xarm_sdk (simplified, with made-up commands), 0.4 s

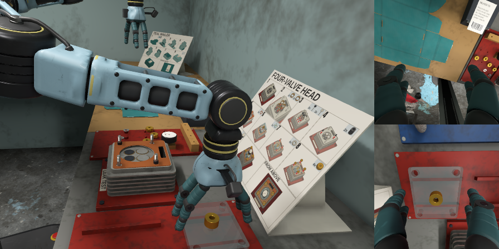R 414 -612 862, 0 0 -100, -96 29 0, 112, tips 19 -66 131, 19 66 132, -19 66 131, -19 -66 131. L 518 134 1090, 0 0 -100, 0 -100 0, 112, tips 19 66 131, 19 -66 131, -19 -66 131, -19 66 131. Base. Camera 155 -934 1213, 47 80 -38, 87 -48 7
right.set_servo_cartesian([413.6, -611.7, 862.2, -179.8, 0.0, -106.8])
right.set_gripper_position(850)
right.move_thumb(18.6, -66.1, 131.2)
right.move_index(18.6, 65.9, 131.7)
right.move_middle(-18.6, 66.0, 131.2)
right.move_ring(-18.6, -66.0, 130.7)
left.set_servo_cartesian([517.8, 133.9, 1089.7, -179.9, 0.1, 0.0])
left.set_gripper_position(850)
left.move_thumb(18.6, 66.1, 131.0)
left.move_index(18.6, -66.1, 131.0)
left.move_middle(-18.6, -66.1, 131.0)
left.move_ring(-18.6, 66.1, 131.0)
base.move(0.0, 0.0, 0.0)

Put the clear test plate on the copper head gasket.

right.set_servo_cartesian([414.6, -612.1, 850.1, -179.8, 0.0, -106.8])
right.move_thumb(18.6, -65.5, 131.3)
right.move_index(18.6, 66.0, 131.6)
right.move_middle(-18.6, 66.6, 131.1)
right.move_ring(-18.6, -65.0, 130.9)
left.set_servo_cartesian([517.9, 134.1, 1089.7, -179.9, 0.2, 0.0])
